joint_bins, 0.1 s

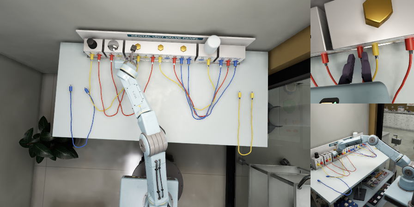R joints -4 58 28 56 145 -48 53, 820 177 76, 58 1 -82, 1 -100 -1, 18. Torso joints 538. Base. Camera 494 35 1264, 9 1 -100, 5 -100 0

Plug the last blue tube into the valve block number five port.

125 118 123 144 123 136 138 65 128 128 128 128
